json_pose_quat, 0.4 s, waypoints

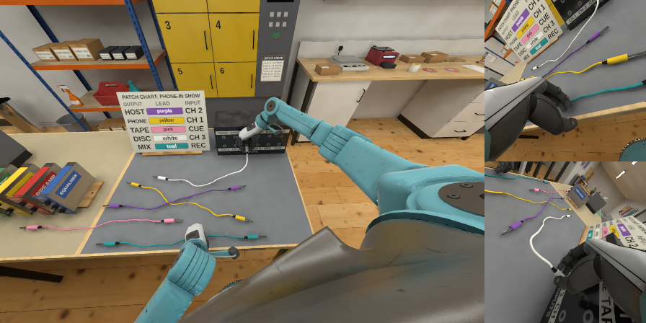R 571 -307 936, 4 -2 -100, 40 92 0, 13, tips 17 34 124, 24 62 125, 7 61 125. L 295 7 883, -6 0 -100, -100 0 6, 24, tips 15 -28 124, 24 -67 126, 7 -66 125. Base. Head -28 48. Camera 110 -37 1450, 59 -31 -75, -47 -88 0
{"right": {"position": [0.571, -0.307, 0.936], "rotation": [0.021, 0.206, 0.978, -0.004], "gripper": 0.013, "thumb": [0.017, 0.034, 0.124], "index": [0.024, 0.062, 0.125], "middle": [0.007, 0.061, 0.125]}, "left": {"position": [0.295, 0.007, 0.883], "rotation": [0.021, 0.707, -0.707, -0.022], "gripper": 0.024, "thumb": [0.015, -0.028, 0.124], "index": [0.024, -0.067, 0.126], "middle": [0.007, -0.066, 0.125]}, "base": [0.000, 0.000, 0.000], "head": [-0.488, 0.844]}

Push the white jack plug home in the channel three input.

{"right": {"position": [0.570, -0.307, 0.935], "gripper": 0.020, "thumb": [0.016, 0.029, 0.124], "index": [0.024, 0.065, 0.126], "middle": [0.006, 0.065, 0.126]}, "left": {"rotation": [0.021, 0.707, -0.707, -0.021], "thumb": [0.015, -0.027, 0.124], "index": [0.024, -0.067, 0.125]}}
